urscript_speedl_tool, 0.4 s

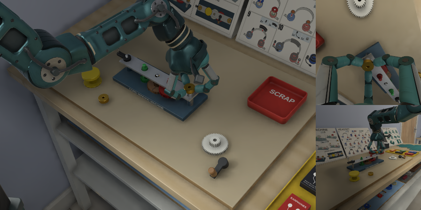R 0 819 817, 0 100 0, -96 0 27, 27, tips 0 -22 135, 19 11 135, -18 11 135. Base. Camera 894, -7 72 69, 100 9 0

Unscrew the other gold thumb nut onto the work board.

speedl(in_tool([0.000, -0.003, 0.001, 0.01, -0.01, 2.06]), a=5)
rq_move(209)
set_thumb([0.000, 0.000, 0.000])
set_index([0.000, 0.000, 0.000])
set_middle([0.000, 0.000, 0.000])
set_base([0.000, 0.000, 0.000])
